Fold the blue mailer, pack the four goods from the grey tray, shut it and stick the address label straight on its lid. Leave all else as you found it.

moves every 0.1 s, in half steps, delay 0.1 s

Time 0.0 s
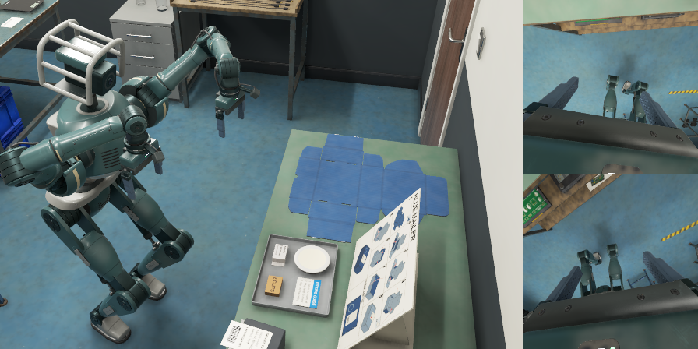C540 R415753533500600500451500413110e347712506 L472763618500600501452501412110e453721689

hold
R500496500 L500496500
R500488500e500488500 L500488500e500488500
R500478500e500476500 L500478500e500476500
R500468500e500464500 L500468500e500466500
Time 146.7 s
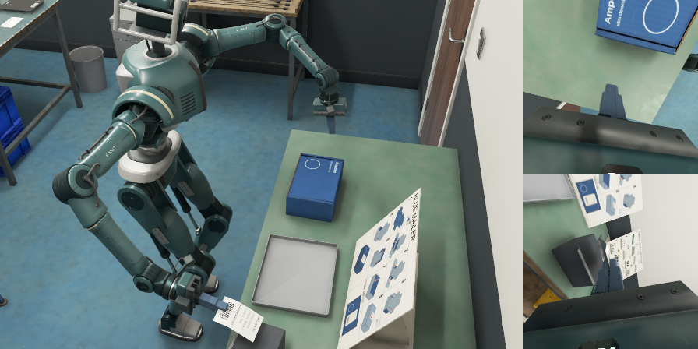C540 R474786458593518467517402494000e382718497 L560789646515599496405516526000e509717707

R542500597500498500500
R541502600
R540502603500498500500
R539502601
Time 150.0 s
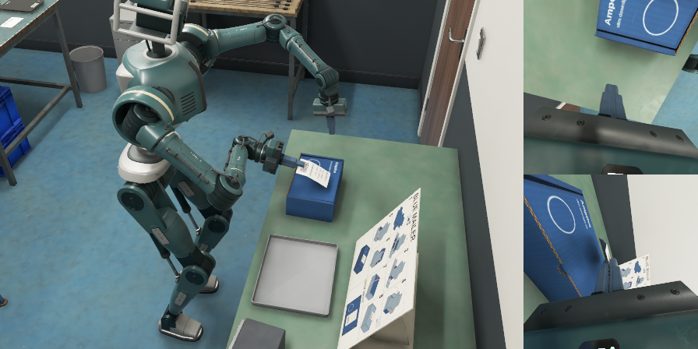C540 R532789597595517475517401496000e470763538 L559790641515599496405515526000e511718701

R502528506 L484508403e515502427
R497526503 L483508405498500496500e513498421
R496524502 L483508405
R498524501 L482510404499500498500
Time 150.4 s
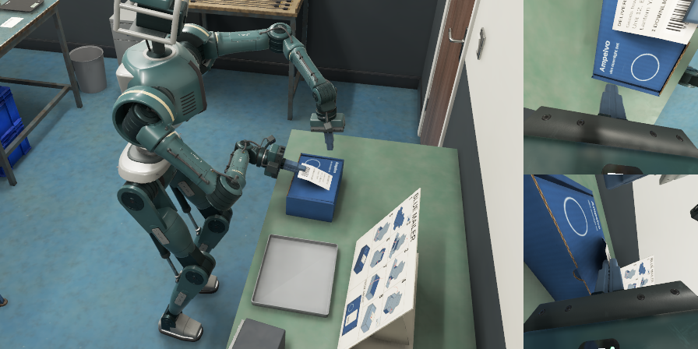C540 R533795597595517476517401496000e469766540 L556791620517598495405517525000e513719685

R498522501 L484510403499498498500
R498514501 L485508405
L485510409498500496500
L490518437
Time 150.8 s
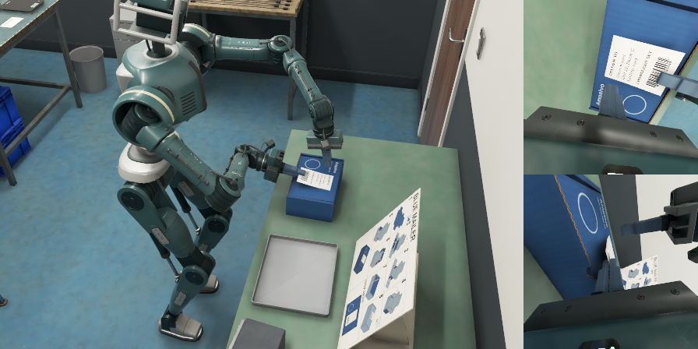C540 R533799598595517476517401496000e468767541 L552794599518598495405518524000e512723666

L495530467e492512464
L502536488
R500498500500500500510 L503534497499500498500
R499494498 L502524499
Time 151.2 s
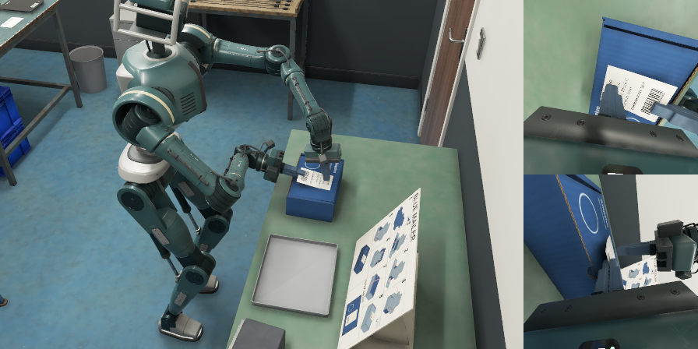C540 R533799598595517476517402496000e468767541 L551800592519598495405520525000e511726661

R496492500500500500511
R473492507e500498500
R449496512500500500512e495506504
R446508516 L503504501
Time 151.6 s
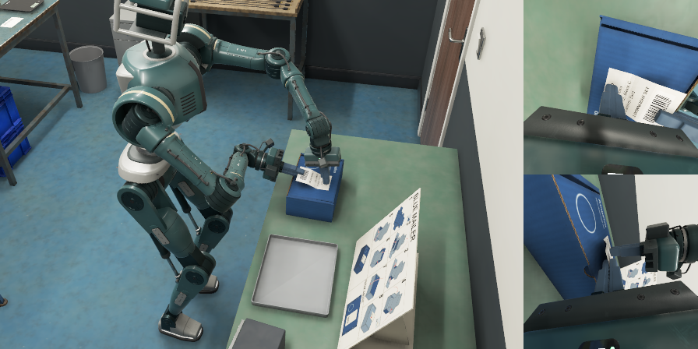C540 R530797598595517476517402496001e468767540 L551801592519598495405520525000e511727661

R458528513
R483548505
R493566503
R496560502
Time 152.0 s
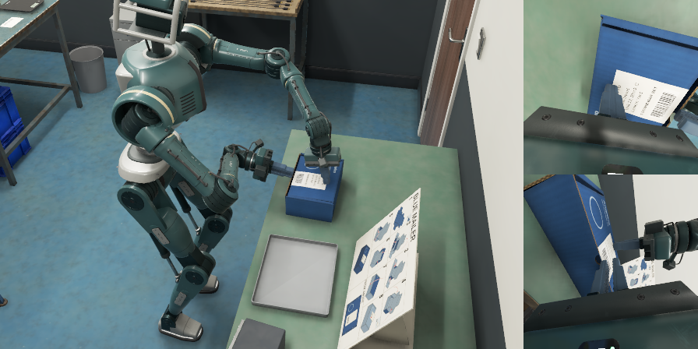C540 R522803600596517476516401496012e465772543 L551802592520598495405521525000e511727660

hold
hold
hold
hold
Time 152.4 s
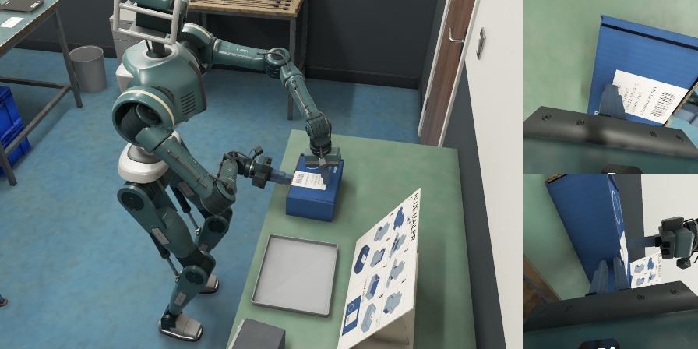C540 R522808600596517476517401496012e464773544 L551802592520598495405520525000e511727661

hold
R504500498
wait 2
L506502498
L510502498
L512504497
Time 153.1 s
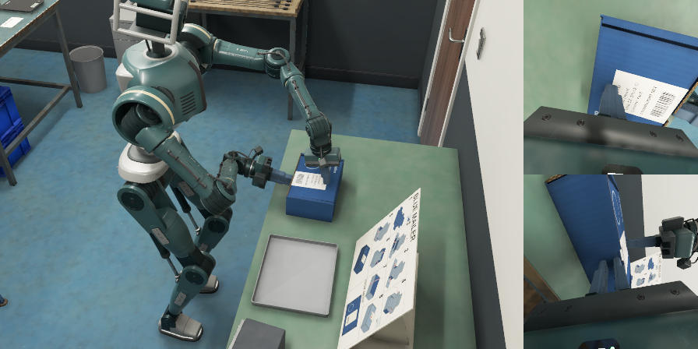C540 R523807600596517476517401496012e464773543 L552801592520598495405520525000e511727660

L512504497
hold
L506504498
hold
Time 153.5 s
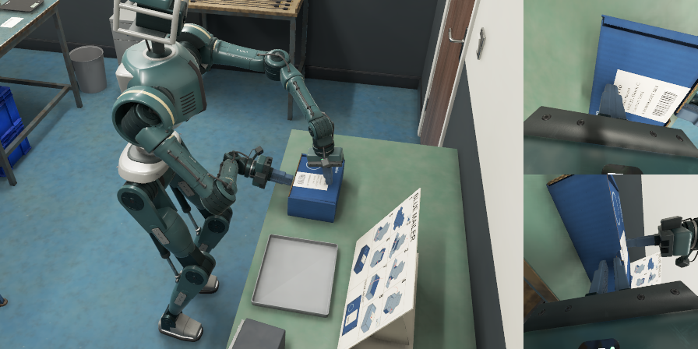C540 R523808600595517476517401496012e464773543 L554802592520598495405520525000e510728659

hold
hold
R506500498 L488506503501498502500
R509500496 L476508504502498504500
L462510507501498508500
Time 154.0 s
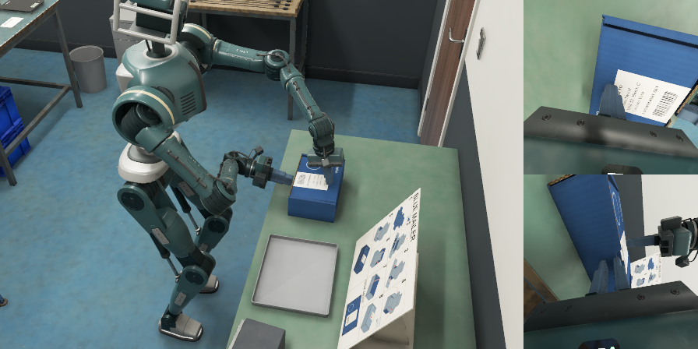C540 R523808600596517476517402496012e464773543 L553801592519598495405520524000e510727660

L453510511503500512500
L451510511503500514500
L451510511503500514500
L449510512503500514500
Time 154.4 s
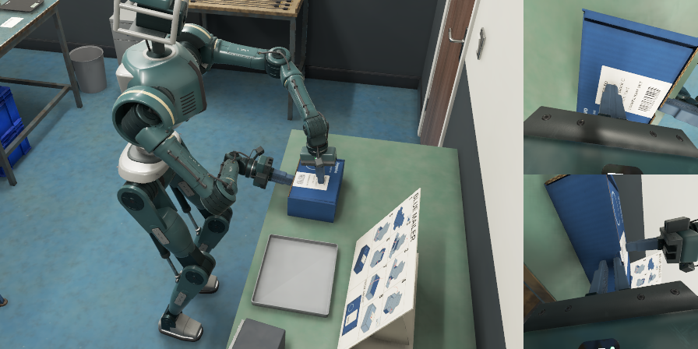C540 R523807600596517476517401496012e464773543 L545802594513599497404514524000e511727663

L449510512503500514500
L449510512503500512500e503500514
L448510510503500512500e503498512
L449510512503500512500e503502512
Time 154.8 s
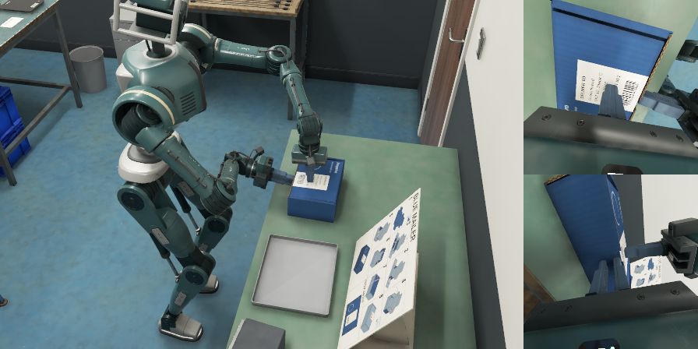C540 R523807600596517476517401496012e464773543 L536802596507600498403507524000e512726666

L453510511503502512500e502500510
L467510509e502500504
L484508504502500506500e500506500
hold
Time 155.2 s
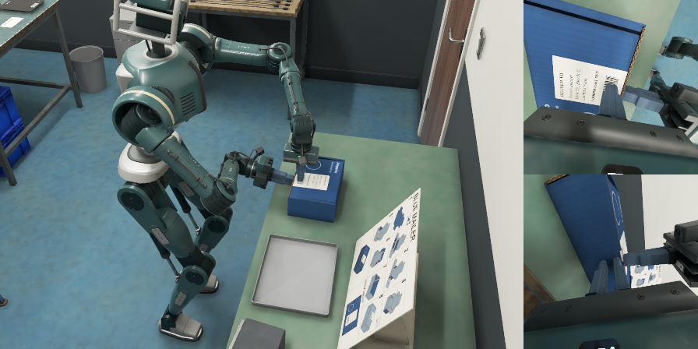C540 R523808600596517476517401496012e464773543 L529803597502600499403502524000e512726668

hold
L486508503
L483508505
L484508504
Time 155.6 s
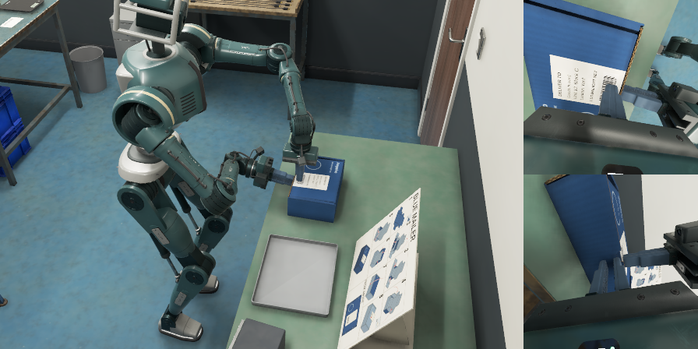C540 R523808600596517476517401496012e464773543 L528803598502600500403502524000e512726668

hold
hold
hold
R483494494500500500503e500496494 L495474513502500504514
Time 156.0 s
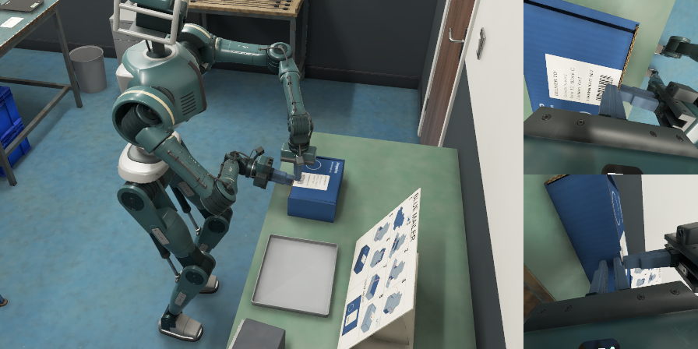C540 R523808600595517476517401496012e464773543 L527803598501600500403501524000e512726668

R463490489500500500509e496496484 L498444531502500504527
R456488481 L506438558
R462488470500500500510 L510456582500500500533
R473488455 L513468594e497474594
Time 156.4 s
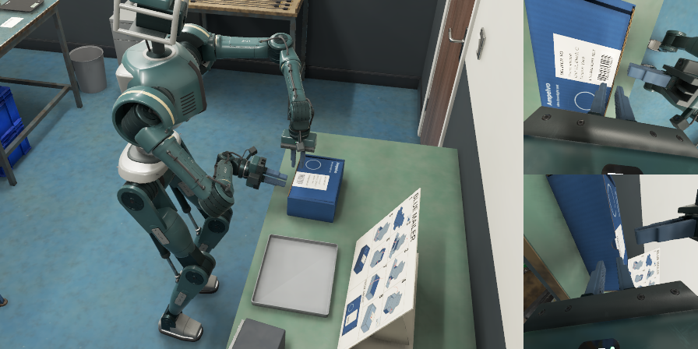C540 R515805596596517476517402496030e462772538 L528792610500600500403500524026e513720681

R481488443500500500511 L513470596500500500528e491474590
R483486438 L513468596e485478590
R483484438500500500511 L513468596501500502523e480484588
R483486438 L513468594e474482584
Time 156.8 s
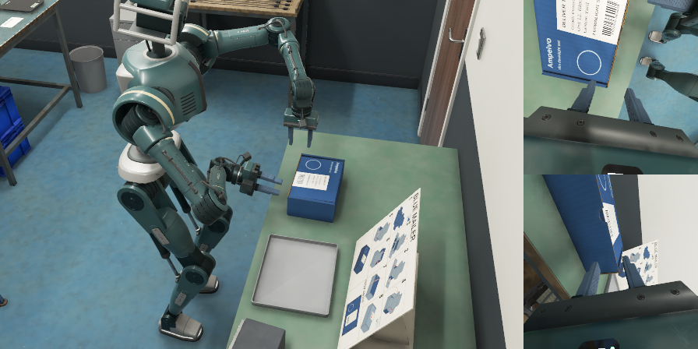C540 R511802583596518476517402496050e458767526 L531785630500600500403500524062e510715701

R482488436500502500510 L513470596500500500518e469482582
R483486438 L513470596
R485486443499500498500 L512470588
R489492463 L507482553
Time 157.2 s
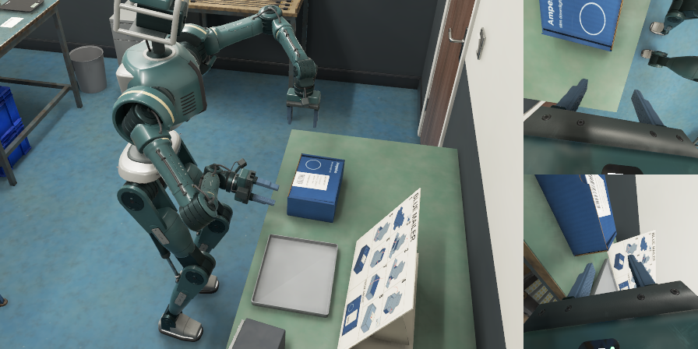C540 R507799570595518476517402496060e451761514 L533779651500600499403500524080e503712719

L503494518
hold
hold
hold
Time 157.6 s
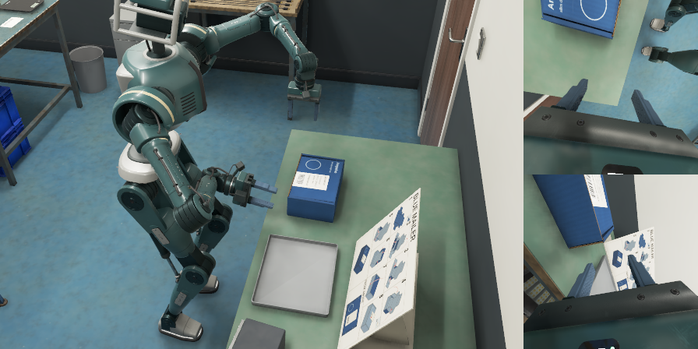C540 R507798568596517476517401496060e450760513 L534778653500600500403500524080e502712720

hold
R500502500
hold
hold
hold
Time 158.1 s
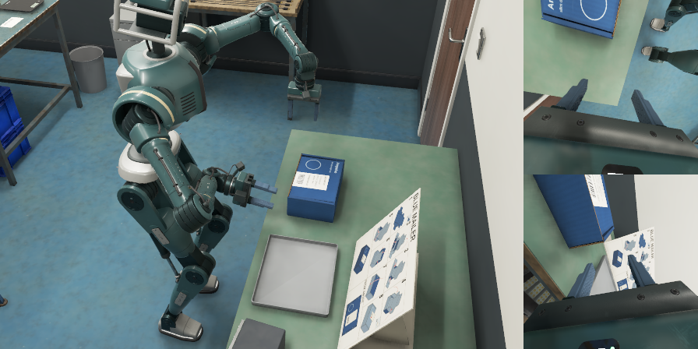C540 R507799568595517476517401496060e450760513 L534778653500600500403500524080e502712720

hold
hold
hold
hold
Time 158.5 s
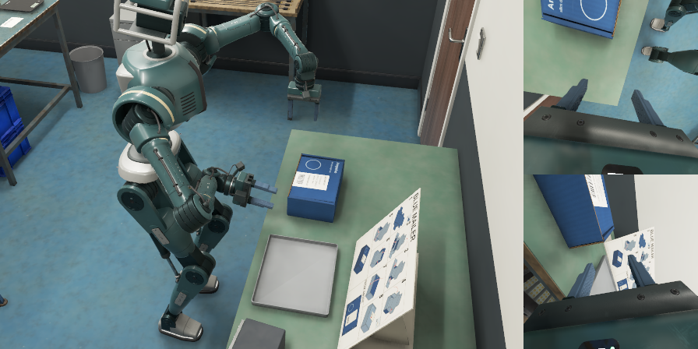C540 R507799568595517476517401496060e450760513 L534778653500600500403500524080e502712720

hold
hold
hold
hold
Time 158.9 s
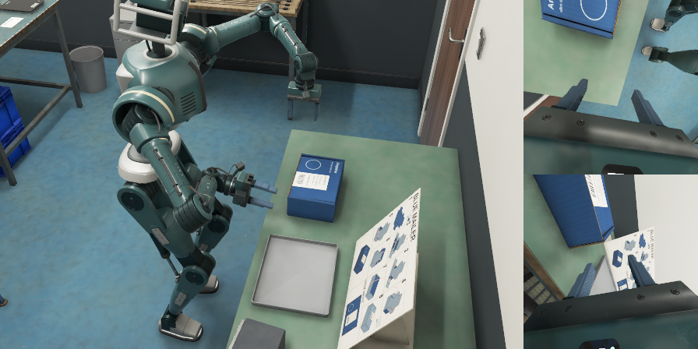C540 R507799568595517476517401496060e450760513 L534778653500600500403500524080e502712720

done
